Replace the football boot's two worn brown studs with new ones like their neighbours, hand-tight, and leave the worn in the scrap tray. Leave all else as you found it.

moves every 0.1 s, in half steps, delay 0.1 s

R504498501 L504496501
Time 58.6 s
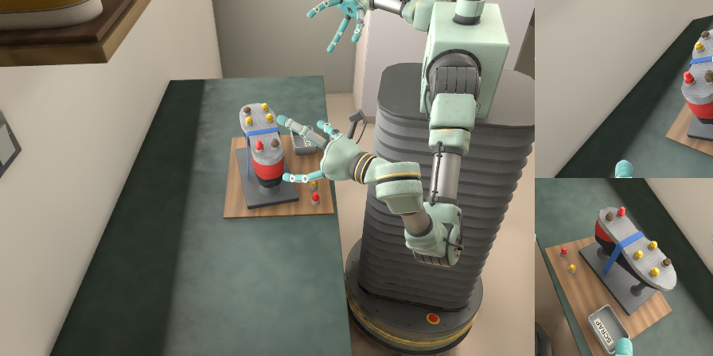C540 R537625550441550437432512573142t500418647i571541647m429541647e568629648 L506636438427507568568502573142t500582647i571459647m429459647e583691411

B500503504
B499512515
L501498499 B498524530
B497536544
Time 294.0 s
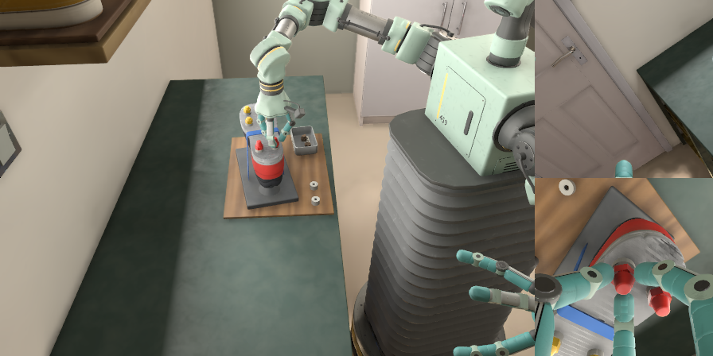C540 R492672492500600500405500470020t500482647i516509647m484509647e524605555 L561636337404507527527502596142t500582647i571459647m429459647e642691349

Rt500506500i495498500m505497500
R503498503500508500500t500501499i495497499m502499499
R500498503500532500500t500502499i499499500m503498499
R500500503500562500500t500507497i494496497m508495496
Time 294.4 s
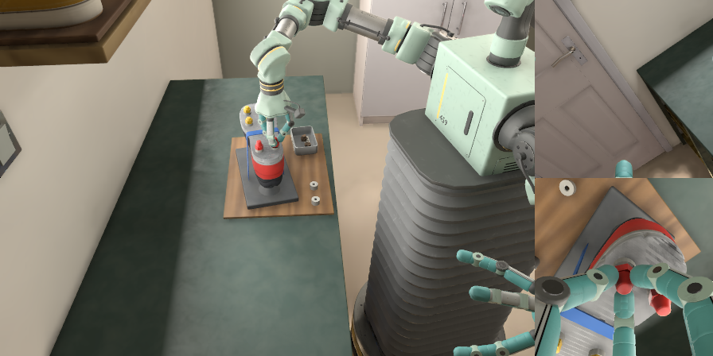C540 R493672492500600500404500471013t500486648i512508647m487508648e524605555 L561636337404507527527502596142t500582647i571459647m429459647e642691349

R500500503500598500500t500510495i490494494m512492493
R503500503499624501500t500510495i489495494
R503498503499640501500t500510495i489495494m511492493
R503498503499648501500
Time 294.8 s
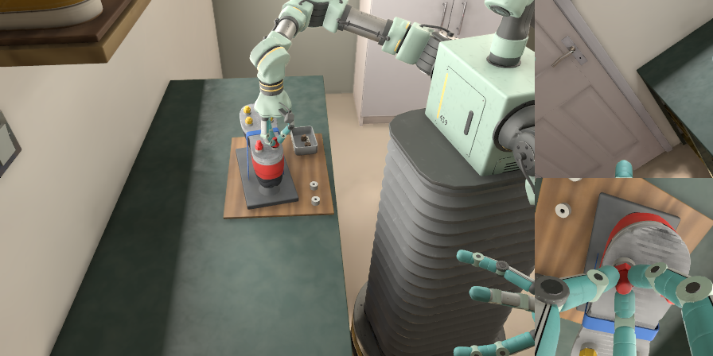C540 R492672492500600500401500515010t500487647i512506646m489507647e523606555 L562636337404507527527502596142t500582647i571459647m429459647e642691349

R501498501499650499500t500511495i487494493m512491493
R501498501499650499500t500512494i486494492m513490492
R503498503500650500500i485493491m514489491
R503500503500650500500t500512494
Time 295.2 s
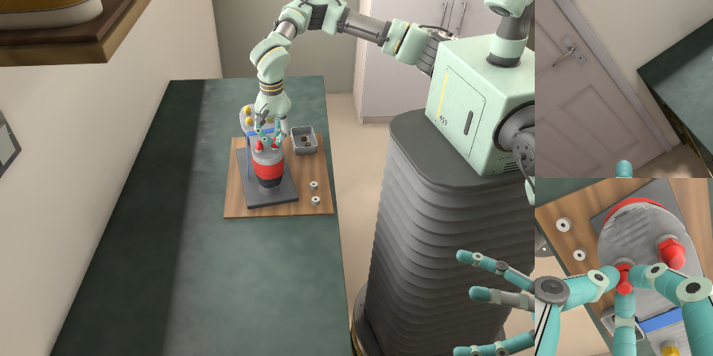C540 R492672492500600500444500583010t500487647i511506646m489507647e523609556 L561636337404507527527502596142t500582647i571459647m429459647e642691349

R503500503500652500500e494528503
R503498503499652501500
R503498503499652501500
R503498503500650500500
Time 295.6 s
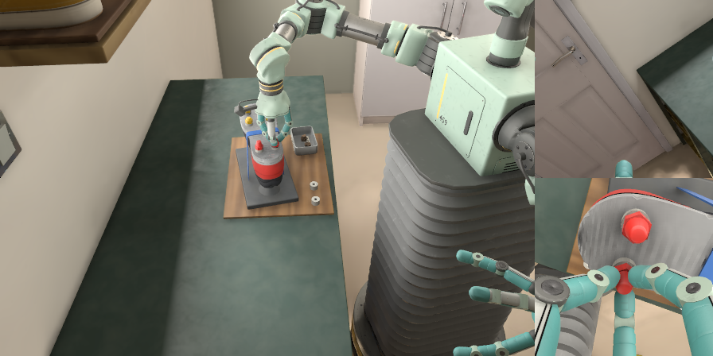C540 R492672492500600500514500599010t500488647i511506646m489507647e522612556 L561636337404507527527502596142t500582647i571459647m429459647e642691349

R503500503500650500500
R503498503500650500500
R503498503500650500500
R501498501500650500500
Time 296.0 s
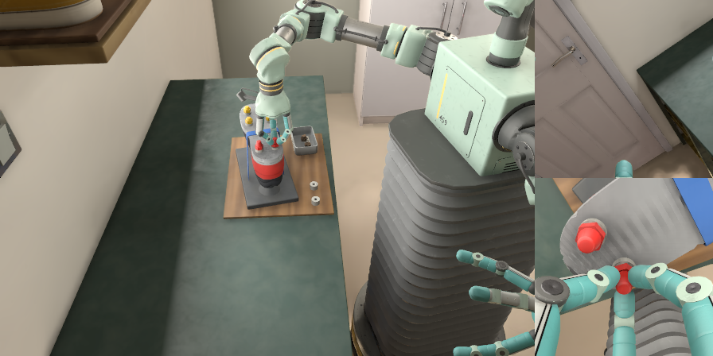C540 R492672492500600500588500547010t500487647i511506646m489507647e521616556 L561636337404507527527502596142t500582647i571459647m429459647e642691349

R501498501500650500500
R503498500500650500500
R503498500500650500500e493536493
R501498501500652500500
